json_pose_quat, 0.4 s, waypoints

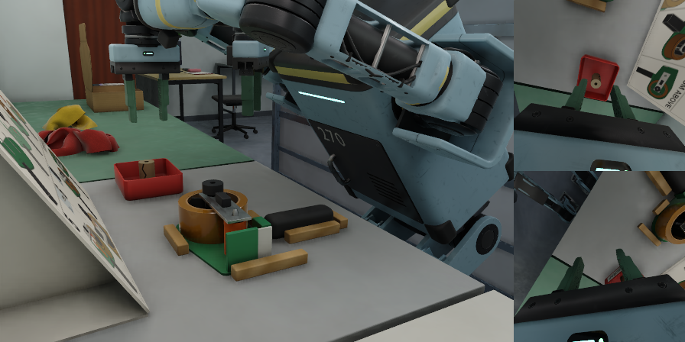R 333 -11 160, 0 0 -100, 58 82 0, 60. L 526 -35 153, 1 0 -100, 100 7 1, 44. Base. Camera 656 742 279, -39 -87 -29, -91 40 1
{"right": {"position": [0.333, -0.011, 0.160], "rotation": [0.000, -0.302, -0.953, -0.002], "gripper": 0.060}, "left": {"position": [0.526, -0.035, 0.153], "rotation": [0.004, 0.682, 0.732, 0.002], "gripper": 0.044}, "base": [0.000, 0.000, 0.000]}

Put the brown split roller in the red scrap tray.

{"done": true}
